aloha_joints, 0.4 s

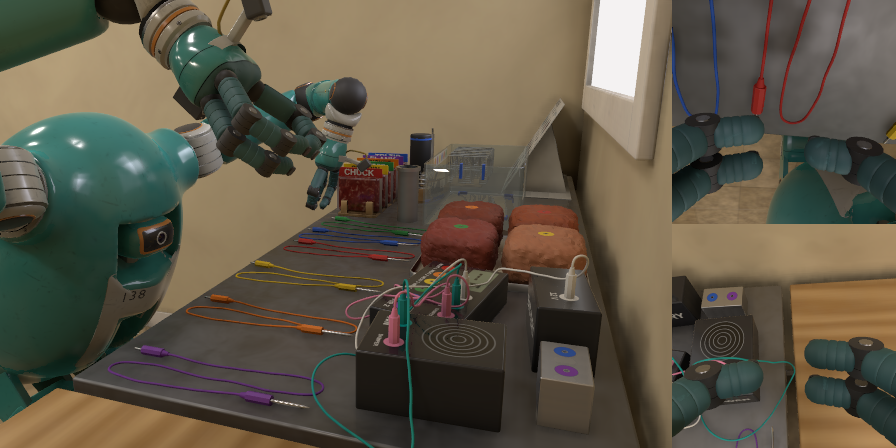R joints 143 97 -82 105 -96 73 -48, 611 -339 277, 76 1 -65, 1 -100 -1, 22, tips 0 -20 130, 12 19 131, -12 19 131. L joints 124 91 -77 120 -53 96 -24, 369 240 84, -28 -11 -95, 14 -99 7, 22, tips 0 20 130, 12 -19 131, -12 -19 131. Torso joints 350. Base. Camera 803 -780 346, -34 90 -26, 94 35 -1
[2.167, 1.593, -1.340, 2.098, -0.930, 1.674, -0.418, 0.17, 0.000, 0.020, 0.130, 0.012, -0.019, 0.131, -0.012, -0.019, 0.131, 2.492, 1.691, -1.423, 1.828, -1.668, 1.266, -0.840, 0.18, 0.000, -0.020, 0.130, 0.012, 0.019, 0.131, -0.012, 0.019, 0.131, 0.350, 0.000, 0.000, 0.000]

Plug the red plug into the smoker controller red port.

[2.117, 1.635, -1.340, 2.369, -1.206, 1.581, -0.357, 0.18, 0.000, 0.020, 0.130, 0.012, -0.019, 0.131, -0.012, -0.019, 0.131, 2.491, 1.691, -1.423, 1.828, -1.668, 1.266, -0.840, 0.18, 0.000, -0.020, 0.130, 0.012, 0.019, 0.131, -0.012, 0.019, 0.131, 0.350, 0.000, 0.000, 0.000]
